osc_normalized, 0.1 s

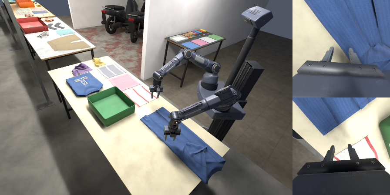R 600 15 125, 0 0 -100, 99 14 0, 43. L 515 430 81, 0 0 -100, -100 0 0, 50. Base. Camera 774 1120 1045, -7 -76 -64, -100 2 8

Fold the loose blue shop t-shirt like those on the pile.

[0.004, 0.018, -0.002, 0.006, 0.001, 0.013, 0.22, 0.000, 0.000, 0.000, 0.000, 0.000, 0.000, 0.10, -0.006, 0.004, -0.011]
